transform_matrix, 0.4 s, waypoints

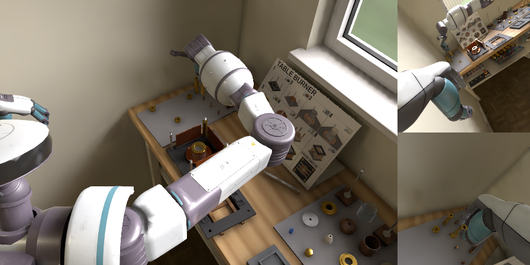R 900 -386 152, 0 0 -100, 95 -31 0, 9, tips 21 43 152, 34 73 154, 9 73 154. L 502 170 257, 1 0 -100, -49 87 -1, 58, tips 21 -19 153, 30 -97 154, 6 -97 155. Base. Camera -247 -382 1100, 66 1 -75, 1 -100 0
right matrix: 0.309 0.951 0.005 0.900 0.951 -0.309 0.001 -0.386 0.003 0.004 -1.000 0.152; gripper: 0.009; thumb: 0.021 0.043 0.152; index: 0.034 0.073 0.154; middle: 0.009 0.073 0.154
left matrix: -0.870 -0.494 0.005 0.502 -0.494 0.870 -0.003 0.170 -0.003 -0.005 -1.000 0.257; gripper: 0.058; thumb: 0.021 -0.019 0.153; index: 0.030 -0.097 0.154; middle: 0.006 -0.097 0.155
base: 0.000 0.000 0.000

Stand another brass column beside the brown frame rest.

right matrix: 0.014 1.000 0.001 0.824 1.000 -0.014 0.006 -0.379 0.006 0.001 -1.000 0.178; gripper: 0.000; thumb: 0.023 0.056 0.149; index: 0.032 0.065 0.151; middle: 0.008 0.067 0.152
left matrix: -0.869 -0.494 0.006 0.501 -0.494 0.869 -0.002 0.170 -0.004 -0.004 -1.000 0.257; thumb: 0.022 -0.019 0.153; index: 0.030 -0.096 0.155; middle: 0.006 -0.097 0.154
